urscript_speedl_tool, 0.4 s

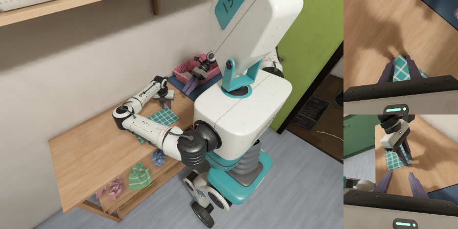R 32 661 772, -65 62 -44, -28 34 90, 55. L -102 757 735, 3 98 21, 99 0 -14, 37. Base. Camera 773, -7 75 66, 100 9 0

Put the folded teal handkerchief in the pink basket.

speedl(in_tool([0.000, 0.000, 0.000, 0.00, 0.00, 0.00]), a=5) # right
rq_move(146) # right
speedl(in_tool([0.000, 0.000, 0.002, 0.00, 0.00, 0.00]), a=5) # left
rq_move(190) # left
set_base([0.000, 0.000, 0.000])
